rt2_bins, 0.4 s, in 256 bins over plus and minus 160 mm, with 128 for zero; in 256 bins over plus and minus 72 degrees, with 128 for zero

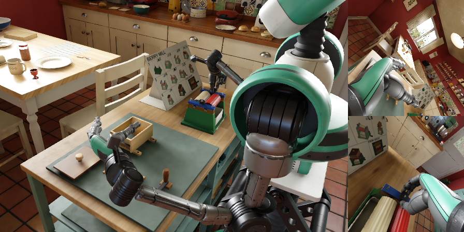R 420 -437 149, 0 -1 -100, 6 -100 1, 20, tips 13 27 124, 23 63 126, 5 61 125, -10 42 56, -22 42 51. L 409 278 323, 31 -95 8, -95 -30 11, 96, tips 15 12 123, 21 -106 124, 4 -106 125, -13 -107 122, -28 -104 102. Base. Camera -33 735 738, 42 -74 -52, -85 -52 5

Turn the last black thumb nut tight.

0 128 128 127 128 128 132 195 123 106 135 130 143 133 128 140 134 128 127 128 128 128 128 128 128 128 128 128 128 0 128 128 128 128 128 128 128 128 128 128 128 128 128 128 128 128 128 128
